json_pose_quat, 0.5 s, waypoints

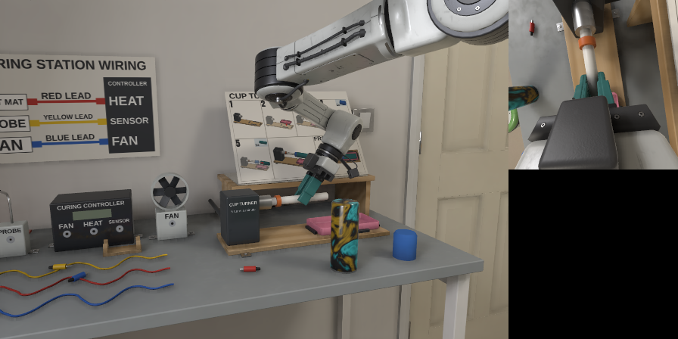R 825 -75 108, 12 55 -82, 98 -22 0, 19. Base. Camera 9 525 358, 86 -48 -17, -49 -87 -1
{"arm": {"position": [0.825, -0.075, 0.108], "rotation": [0.186, -0.746, -0.597, -0.230], "gripper": 0.019}, "base": [0.000, 0.000, 0.000]}

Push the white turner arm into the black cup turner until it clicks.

{"arm": {"position": [0.828, -0.059, 0.108], "rotation": [0.190, -0.744, -0.597, -0.233], "gripper": 0.000}, "base": [0.000, 0.000, -0.001]}
